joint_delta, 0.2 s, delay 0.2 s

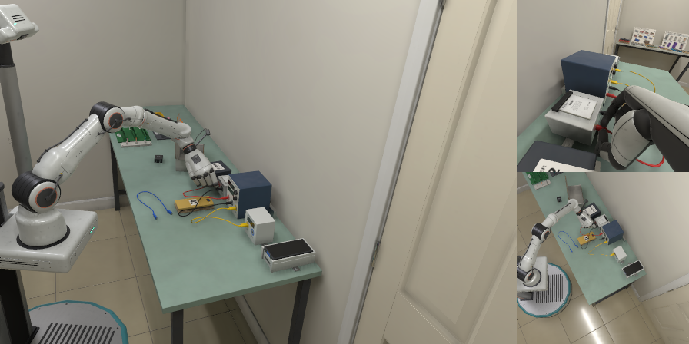R joints -55 50 68 -72 84 128, 620 488 39, 42 18 -89, 38 -92 0, 0, tips 22 52 154, 26 79 157, 9 64 89, -15 60 80, -31 53 77. Torso joints 459. Base. Camera 762 -1201 962, 3 90 -44, 100 1 9

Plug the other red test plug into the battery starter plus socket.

R500491517506486504503t499498500i499505500m500500500r501500500l501500501 B500500500
